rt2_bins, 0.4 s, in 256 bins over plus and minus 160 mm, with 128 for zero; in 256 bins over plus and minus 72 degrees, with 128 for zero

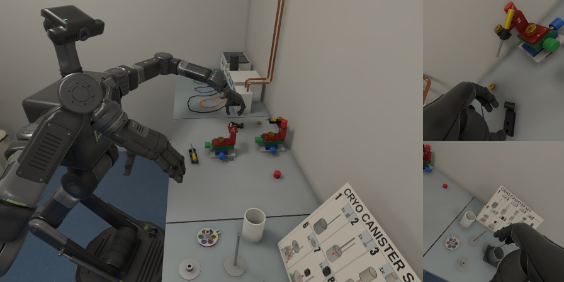R 381 -306 358, 0 0 -100, 98 20 0, 96, tips 15 -12 123, 21 106 124, 4 106 125, -13 107 122, -28 104 102. L 501 487 96, -5 15 -99, -96 -29 0, 40, tips 15 -20 124, 23 -74 125, 6 -75 125, -10 -40 66, -21 -39 60. Base. Camera 578 -716 746, -13 81 -57, 99 17 2

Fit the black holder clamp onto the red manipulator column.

0 128 128 128 128 128 128 0 128 128 128 128 128 128 128 128 128 128 128 128 128 128 128 127 145 116 127 128 177 150 128 128 128 128 128 128 128 128 128 128 128 128 128 128 128 128 128 128
